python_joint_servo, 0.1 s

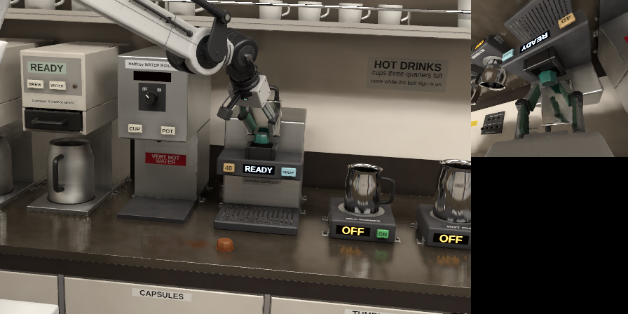R joints 41 23 114 16 54 -26, 670 -481 240, 59 -21 -78, 34 94 0, 41. Torso joints 336. Camera -783 -605 534, 96 12 -24, 14 -99 4
arm.servo_j([0.714, 0.405, 1.990, 0.277, 0.947, -0.458])
arm.gripper.move(0.041)
torso.move(0.336)

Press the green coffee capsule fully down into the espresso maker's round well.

arm.servo_j([0.715, 0.408, 1.996, 0.278, 0.948, -0.460])
arm.gripper.move(0.037)
